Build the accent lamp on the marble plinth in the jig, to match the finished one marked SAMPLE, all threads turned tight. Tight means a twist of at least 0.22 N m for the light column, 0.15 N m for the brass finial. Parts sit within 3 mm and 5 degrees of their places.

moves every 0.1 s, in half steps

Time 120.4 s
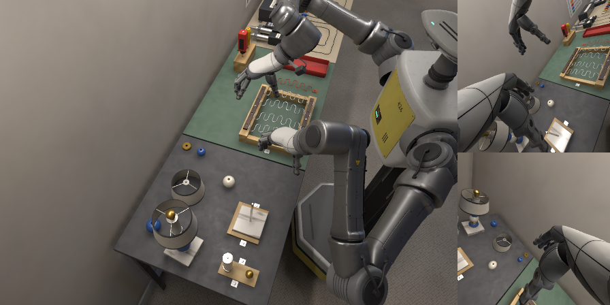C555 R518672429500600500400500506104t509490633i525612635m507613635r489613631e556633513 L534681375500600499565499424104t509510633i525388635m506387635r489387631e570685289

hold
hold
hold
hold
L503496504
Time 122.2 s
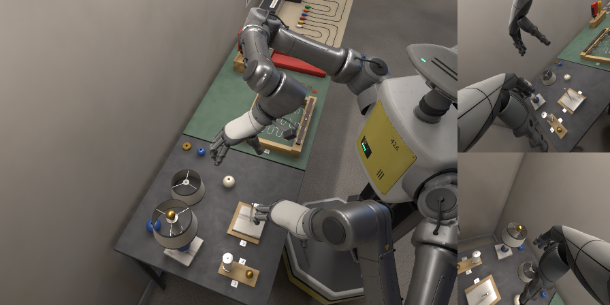C555 R501673363500600500402500481104t509490633i525612635m507613635r489613631e518633454 L530681316500600500582500443104t509510633i525388635m506387635r489387631e586685241

B528544553
B523536543
B516525530
B509514517
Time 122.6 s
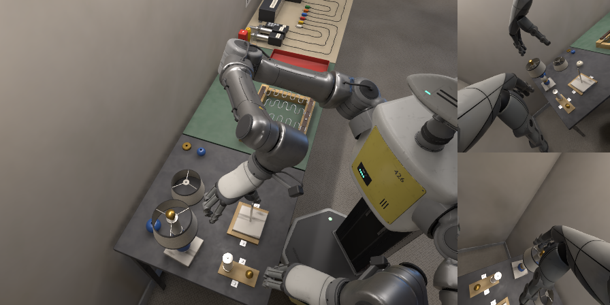C555 R499673327500600501405500469104t509490633i525612635m507613635r489613631e504633421 L534682284500600500589500454104t509510633i525388635m506387635r489387631e598684219

hold
hold
hold
hold
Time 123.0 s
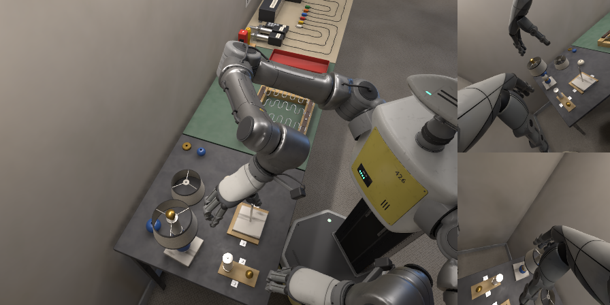C555 R500672327500600500405500468104t509490633i525612635m507613635r489613631e503633419 L535681284500600499589500455104t509510633i525388635m506387635r489387631e599684217

hold
hold
hold
hold
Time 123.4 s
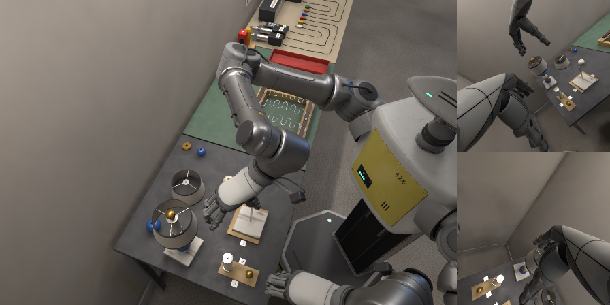C555 R500672325500600501405500468104t509490633i525612635m507613635r489613631e503633418 L535681283500600500589500455104t509510633i525388635m506387635r489387631e600685217

hold
hold
hold
Rr500498500
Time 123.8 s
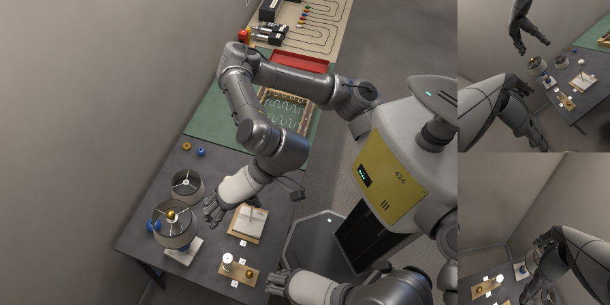C555 R500672326500600500405500468104t509490633i525612635m507613635r489613631e503633418 L535681283500600500589500455104t509510633i525388635m506387635r489387631e600685217

Rr499474500
Ri501500500r499442481
Rr500438454
Rr501463447
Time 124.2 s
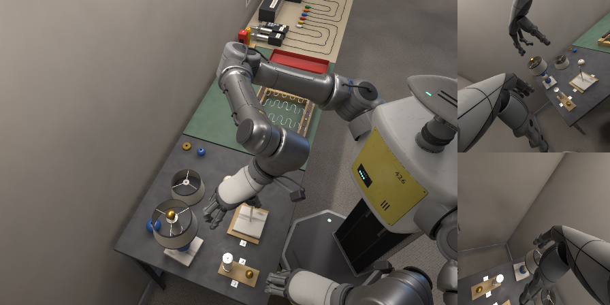C555 R500672326500600500405500468104t509490633i526612635m507613635r488554610e503633418 L535681283500600500589500455104t509510633i525388635m506387635r489387631e600685217

Rr502488465
Rr501498487
Rr501500494
R498502509t501504501i500498501m500498500r500501496 L501492504
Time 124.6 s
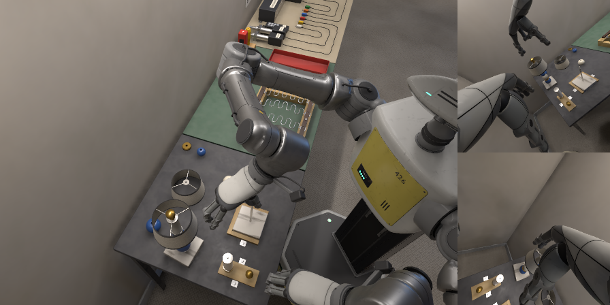C555 R500672326500600500405500468104t509490633i526612635m507613635r489543575e503633418 L535681283500600500589500455104t509510633i525388635m506387635r489387631e600685217

R478512525496504499500t501507501i500494501m500494500r500501497 L494468511500502500500
R456524545491506498500t502510500i500491500m500491500 L487440519500504500500
R437534563489508498500t501506500i500492499m500490500 L481418526500506500500
R430540571489510498500m500495500 L477408529500508500500e454420517
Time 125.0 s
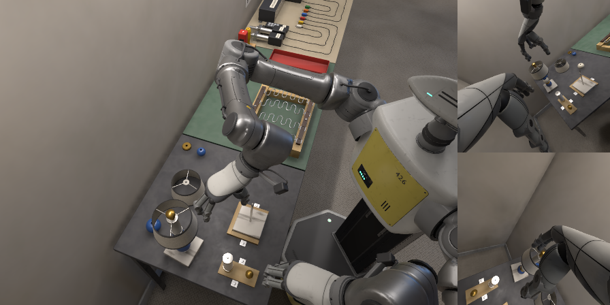C555 R493676331501600497404500470088t510499634i526603637m506605635r489544572e502639429 L533673285500600500588500453104t509510633i525388635m506387635r489387631e593676219

R430542571489512498500t500503500i500501499m500496500 L477402529500508500500e463410517
R430542569487512498500t500501500i500499500m501500500 L478402525500508502500e458420525
R429544567487510498500t500505500i500497500m500497500r500500499 L476404523500512502500e450430534
R427544565487512498500t500501500i500498500m500499500r500500499 L473406519500514500500e465426529
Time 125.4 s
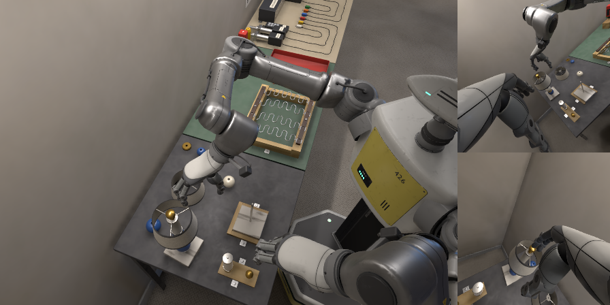C555 R475687347503599487402500479081t511502634i526600635m507600635r489544571e503648446 L526650291500600500584500446104t509510633i525388635m506387635r489387631e584659223

R427552565487512498500t500504500i500498500m500497500 L491408504500506500500e488426521
R430552560485514499500t500499500i500501500m501500500r500500501 L516408487500496502500e520422506
R432554558485514499500m500501500 L539412470500488502500e546426493
R433558554486514501500i500501500m500501500 L549420460500482502500e551438490
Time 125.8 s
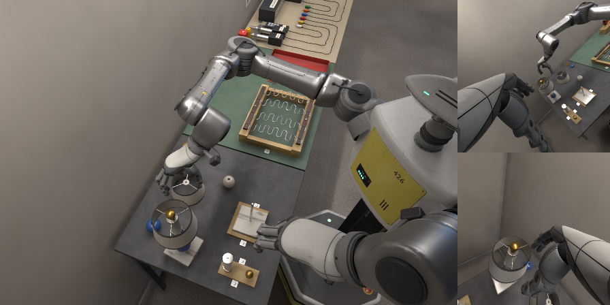C555 R459698359503597477401501488079t511503634i526599635m507599635r489544572e507656458 L528631289501600499585499447104t509510633i525388635m506387635r489387631e587641225

R434564550486514501500 L544438463500484502500e549450492
R432570546486514501500 L531454473500488502500e544458495
R434576539486512501500 L516474487500494500500
R439580532486510501500
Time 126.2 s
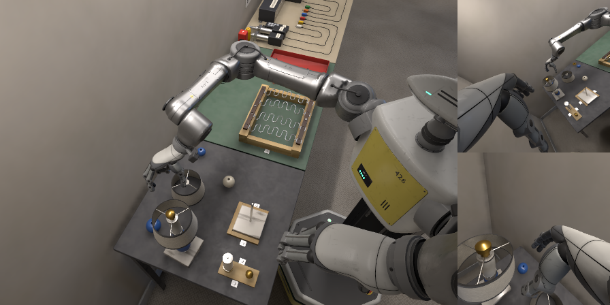C555 R446711367502595469400501497080t511503634i526599635m507599635r489544572e509666464 L535621283500600500589500454104t509510633i525388635m506387635r489387631e596633224

R443588523486508503500 L502500502
R449592512486504503500
R457596500486500503500
R462598493488498502500
